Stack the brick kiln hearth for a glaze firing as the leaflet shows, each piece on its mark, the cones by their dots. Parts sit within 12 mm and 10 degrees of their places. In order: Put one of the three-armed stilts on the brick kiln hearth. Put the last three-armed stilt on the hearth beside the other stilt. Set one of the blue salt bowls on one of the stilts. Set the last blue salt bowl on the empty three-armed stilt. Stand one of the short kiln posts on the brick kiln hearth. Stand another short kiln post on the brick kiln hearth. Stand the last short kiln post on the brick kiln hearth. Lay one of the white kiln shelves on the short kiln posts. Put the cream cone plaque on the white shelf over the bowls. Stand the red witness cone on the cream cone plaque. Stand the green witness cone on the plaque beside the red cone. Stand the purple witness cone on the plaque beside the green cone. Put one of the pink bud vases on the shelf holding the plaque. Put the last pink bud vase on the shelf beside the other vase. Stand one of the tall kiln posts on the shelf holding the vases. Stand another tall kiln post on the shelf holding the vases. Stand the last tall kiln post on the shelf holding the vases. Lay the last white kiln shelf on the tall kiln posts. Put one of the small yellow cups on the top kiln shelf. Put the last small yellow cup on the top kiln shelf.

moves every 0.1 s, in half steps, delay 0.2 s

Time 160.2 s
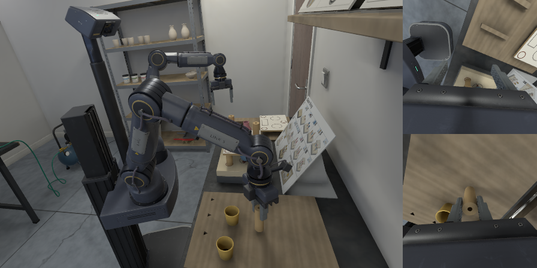C527 R525641376500600501539501408028e457546390 L513610547501599490599500511090e435541545

R482438597
R480454611
R478462614
R476468616
R478470614
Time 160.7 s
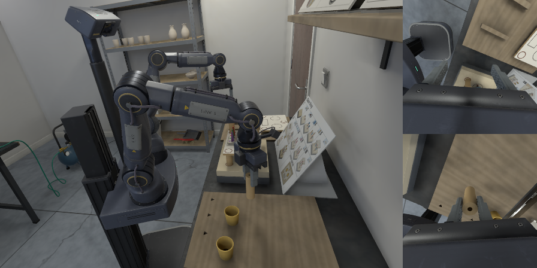C527 R521623400500600500539500408028e445540394 L513610547501599490599500511090e435541545

R479472615
R478470614
R478470617
R478472617
R479478610
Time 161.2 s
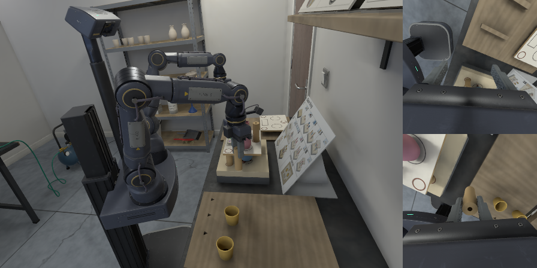C527 R515616430500600500539500408028e446539399 L513610547501599490599500511090e435541545

R480482605
R483494580500498500500
R487506549
R494506523
hold
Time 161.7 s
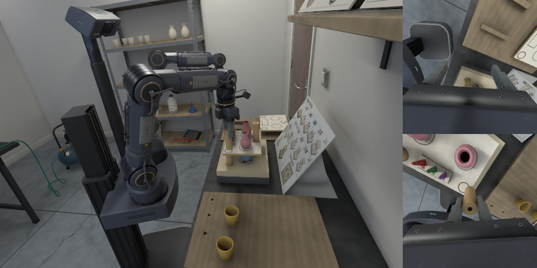C527 R511612454500600500540500408028e451539406 L513610548501599490599500511090e435541545

hold
hold
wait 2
R500498497
hold
hold
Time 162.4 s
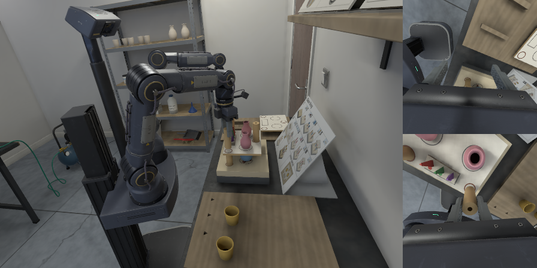C527 R510613458500600500540500408028e452539407 L513610548501599490599500511090e435541545

hold
R497510500
R496522499
R496522499
R497514500503500500515
hold
